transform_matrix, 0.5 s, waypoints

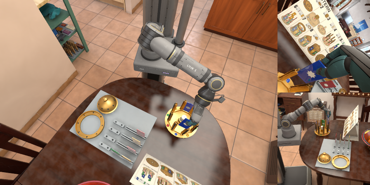R 500 260 227, 6 -17 -98, 97 -20 9, 0, tips 13 33 105, 18 45 105, 3 45 106. Base. Camera 776 93 918, -48 -13 -87, -22 97 -2
matrix: 0.215 0.975 0.060 0.500 0.965 -0.203 -0.167 0.260 -0.151 0.093 -0.984 0.227; gripper: 0.000; thumb: 0.013 0.033 0.105; index: 0.018 0.045 0.105; middle: 0.003 0.045 0.106
base: 0.000 0.000 0.000

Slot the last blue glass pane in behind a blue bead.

matrix: 0.224 0.973 0.053 0.496 0.972 -0.219 -0.087 0.247 -0.073 0.071 -0.995 0.202; thumb: 0.014 0.042 0.102; index: 0.017 0.039 0.103; middle: 0.003 0.041 0.104
